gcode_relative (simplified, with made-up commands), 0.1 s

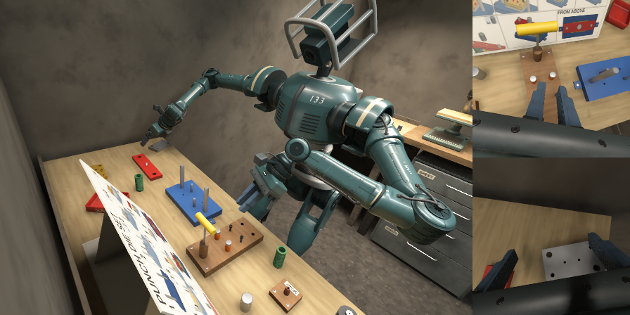R 419 -540 49, 25 -56 -79, -92 -40 0, 110. L 451 118 153, 56 -25 -79, -42 -91 -1, 19. Base. Camera 833 463 594, -60 -62 -50, -76 64 11

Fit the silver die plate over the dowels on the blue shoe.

G4 P0
